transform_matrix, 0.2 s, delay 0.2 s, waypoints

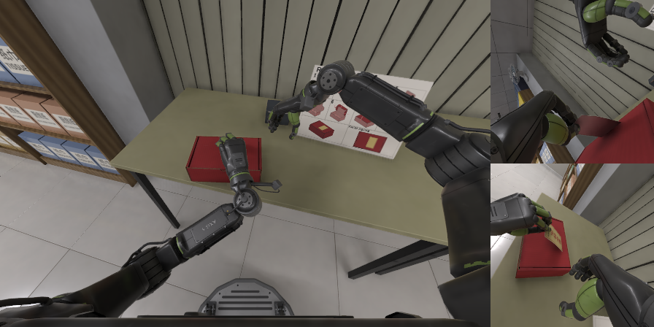R 571 -125 954, -2 -3 -100, 60 80 -4, 54, tips 15 12 124, 21 81 125, 4 80 125, -12 83 122, -27 83 111. L 537 51 932, 82 39 -41, -46 2 -89, 0, tips 16 -39 123, 21 -49 125, 4 -51 123, -13 -47 121, -27 -50 110. Base. Head 0 49. Camera 101 -1 1333, 66 0 -75, 0 -100 0
right matrix: -0.798 0.602 -0.024 0.571 0.602 0.798 -0.028 -0.125 0.002 -0.037 -0.999 0.954; gripper: 0.054; thumb: 0.015 0.012 0.124; index: 0.021 0.081 0.125; middle: 0.004 0.080 0.125; ring: -0.012 0.083 0.122; little: -0.027 0.083 0.111
left matrix: 0.337 -0.455 0.824 0.537 -0.922 0.016 0.386 0.051 -0.189 -0.890 -0.415 0.932; gripper: 0.000; thumb: 0.016 -0.039 0.123; index: 0.021 -0.049 0.125; middle: 0.004 -0.051 0.123; ring: -0.013 -0.047 0.121; little: -0.027 -0.050 0.110
base: 0.000 0.000 0.000
head: 0.001 0.851

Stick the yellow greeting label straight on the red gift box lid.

right matrix: -0.920 0.388 -0.049 0.576 0.391 0.913 -0.117 -0.070 0.000 -0.127 -0.992 0.934; gripper: 0.047; thumb: 0.016 0.018 0.124; index: 0.021 0.077 0.125; middle: 0.004 0.079 0.125; ring: -0.012 0.080 0.122; little: -0.028 0.081 0.110
left matrix: 0.338 -0.455 0.824 0.523 -0.922 0.016 0.387 0.053 -0.189 -0.890 -0.415 0.906; thumb: 0.019 -0.050 0.119; index: 0.021 -0.047 0.124; middle: 0.005 -0.047 0.121; little: -0.028 -0.049 0.110
head: 0.003 0.851
